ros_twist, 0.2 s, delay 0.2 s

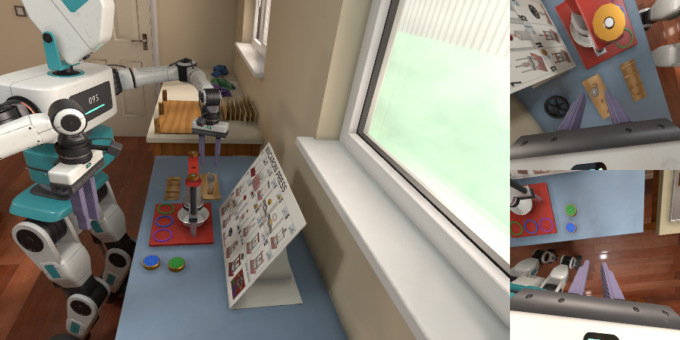R 340 -350 268, 0 0 -100, 8 -100 0, 29. L 471 195 172, -1 0 -100, -100 -3 1, 46. Base. Camera 798 -891 786, -11 86 -49, 98 18 9

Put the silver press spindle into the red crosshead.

right_twist: {linear: {x: 0.000, y: 0.000, z: 0.000}, angular: {x: 0.00, y: 0.00, z: 0.00}}
right_gripper: {position: 0.029}
left_twist: {linear: {x: 0.005, y: 0.014, z: -0.028}, angular: {x: 0.01, y: 0.03, z: 0.14}}
left_gripper: {position: 0.046}
cmd_vel: {linear: {x: 0.000, y: 0.000}, angular: {z: 0.00}}
